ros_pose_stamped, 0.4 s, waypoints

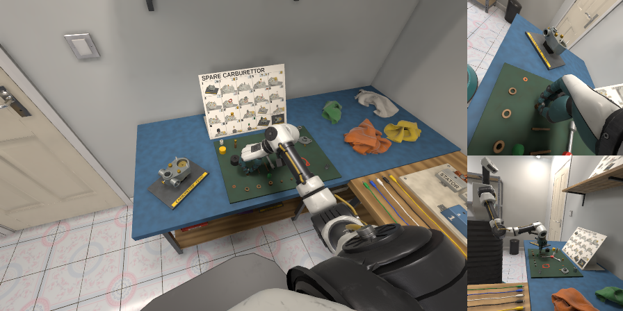R 469 -302 47, 3 4 -100, 50 86 5, 2, tips 15 36 124, 24 53 126, 7 53 125, -10 41 62, -21 40 56. Base. Head -26 49. Camera 68 -38 694, 58 -28 -76, -43 -90 0
pose: {position: {x: 0.4687, y: -0.3023, z: 0.0473}, orientation: {x: 0.259, y: 0.966, z: 0.024, w: 0.008}}
gripper: {position: 0.0019}
thumb: {thumb_x: 0.0151, thumb_y: 0.0363, thumb_z: 0.1237}
index: {index_x: 0.0235, index_y: 0.0530, index_z: 0.1255}
middle: {middle_x: 0.0066, middle_y: 0.0533, middle_z: 0.1249}
ring: {ring_x: -0.0096, ring_y: 0.0409, ring_z: 0.0622}
little: {little_x: -0.0210, little_y: 0.0397, little_z: 0.0563}
base: {forward: 0.0000, left: 0.0000, turn_left: 0.000}
head: {pan: -0.448, tilt: 0.851}

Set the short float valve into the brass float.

pose: {position: {x: 0.4699, y: -0.3005, z: 0.0848}, orientation: {x: 0.256, y: 0.966, z: 0.025, w: 0.006}}
gripper: {position: 0.0000}
thumb: {thumb_x: 0.0149, thumb_y: 0.0388, thumb_z: 0.1240}
index: {index_x: 0.0237, index_y: 0.0513, index_z: 0.1255}
middle: {middle_x: 0.0065, middle_y: 0.0517, middle_z: 0.1252}
ring: {ring_x: -0.0097, ring_y: 0.0410, ring_z: 0.0622}
little: {little_x: -0.0206, little_y: 0.0391, little_z: 0.0573}
head: {pan: -0.446, tilt: 0.851}
